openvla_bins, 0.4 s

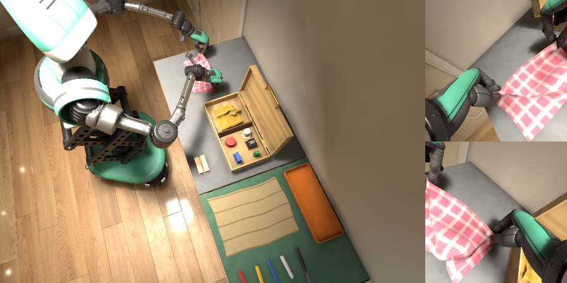R 1 -298 1395, -3 33 94, 91 -39 16, 0, tips 16 45 125, 25 51 126, 6 51 127, -10 43 56, -22 42 51. L -58 -478 1465, 0 47 88, -100 6 -3, 0, tips 15 -45 124, 24 -50 125, 6 -48 126, -10 -43 56, -22 -42 50. Base. Camera 1230, 0 -38 -93

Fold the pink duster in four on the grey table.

126 135 145 128 128 128 0 127 118 135 130 135 132 129 134 131 128 127 130 128 128 128 126 136 145 128 128 128 0 127 137 135 130 121 131 130 121 133 128 129 130 128 128 128 128 128 128
